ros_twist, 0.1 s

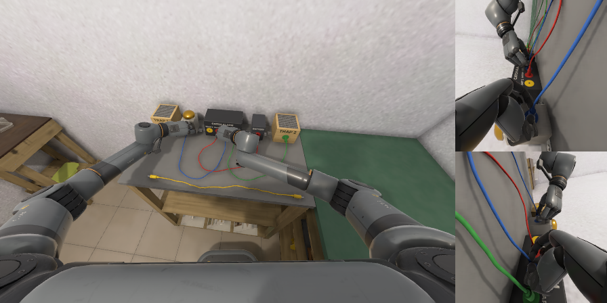R 660 1 891, 70 -11 -70, 30 94 15, 0, tips 18 36 106, 25 55 109, 6 44 67, -13 41 60. L 701 195 893, 74 -17 -65, 2 97 -23, 3, tips 16 -32 108, 25 -57 109, 6 -46 63, -14 -43 56. Camera 125 0 1447, 62 -1 -79, -1 -100 0

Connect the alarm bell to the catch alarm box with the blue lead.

right_twist: {linear: {x: -0.012, y: 0.007, z: 0.041}, angular: {x: 0.00, y: 0.00, z: 0.00}}
right_gripper: {position: 0.005}
right_thumb: {thumb_x: 0.000, thumb_y: 0.000, thumb_z: 0.000}
right_index: {index_x: 0.001, index_y: 0.010, index_z: 0.000}
right_middle: {middle_x: 0.000, middle_y: -0.003, middle_z: 0.015}
right_ring: {ring_x: 0.002, ring_y: -0.002, ring_z: 0.028}
left_twist: {linear: {x: -0.011, y: 0.000, z: 0.038}, angular: {x: 0.00, y: 0.00, z: 0.00}}
left_gripper: {position: 0.006}
left_thumb: {thumb_x: -0.002, thumb_y: 0.009, thumb_z: -0.001}
left_index: {index_x: 0.000, index_y: -0.013, index_z: 0.001}
left_middle: {middle_x: 0.000, middle_y: 0.000, middle_z: 0.000}
left_ring: {ring_x: 0.000, ring_y: 0.000, ring_z: 0.000}
